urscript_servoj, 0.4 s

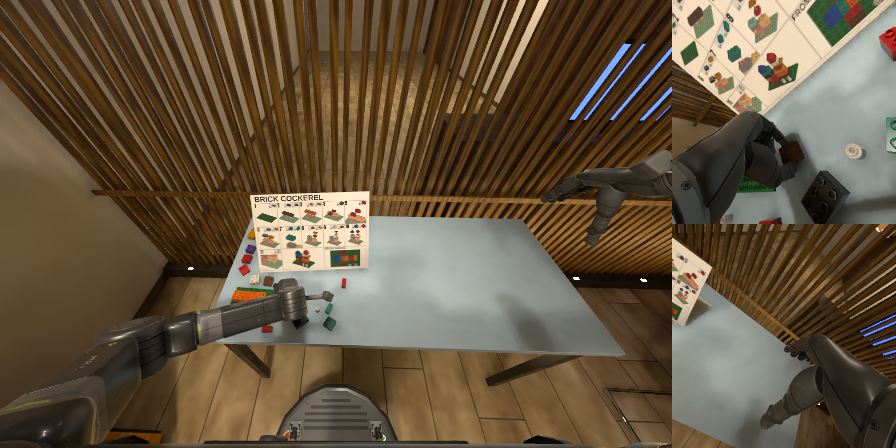R joints 31 102 -22 110 -88 60 -162, 395 -470 444, 0 0 -100, 100 0 0, 96, tips 15 -12 123, 21 106 124, 4 106 125, -13 107 122, -28 104 102. L joints 37 29 -81 92 4 -80 84, 416 156 21, -5 20 -98, -97 -23 0, 14, tips 15 -26 124, 16 -67 125, 6 -43 73, -10 -41 64, -21 -40 58. Torso joints 385. Base. Head 0 46. Camera 71 -2 758, 70 0 -72, 0 -100 0
servoj([0.5452, 1.7723, -0.3792, 1.9243, -1.5374, 1.0540, -2.8273]) # right
rq_move(0) # right
set_thumb([0.015, -0.012, 0.123]) # right
set_index([0.021, 0.106, 0.124]) # right
set_middle([0.004, 0.106, 0.125]) # right
set_ring([-0.013, 0.107, 0.122]) # right
set_little([-0.028, 0.104, 0.102]) # right
servoj([0.6421, 0.5077, -1.4123, 1.6012, 0.0626, -1.4036, 1.4652]) # left
rq_move(217) # left
set_thumb([0.015, -0.026, 0.124]) # left
set_index([0.016, -0.067, 0.125]) # left
set_middle([0.006, -0.043, 0.073]) # left
set_ring([-0.010, -0.041, 0.064]) # left
set_little([-0.021, -0.040, 0.058]) # left
set_torso([0.385])
set_base([0.000, 0.000, 0.0000])
set_head([0.0001, 0.8010])

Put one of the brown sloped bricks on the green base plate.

servoj([0.6664, 0.5276, -1.3435, 1.6703, 0.1294, -1.5439, 1.4669]) # left
rq_move(254) # left
set_thumb([0.017, -0.051, 0.116]) # left
set_index([0.019, -0.040, 0.115]) # left
set_middle([0.006, -0.043, 0.068]) # left
set_ring([-0.010, -0.041, 0.060]) # left
set_little([-0.020, -0.041, 0.054]) # left
set_base([0.000, 0.000, -0.0001])
set_head([-0.0011, 0.8003])
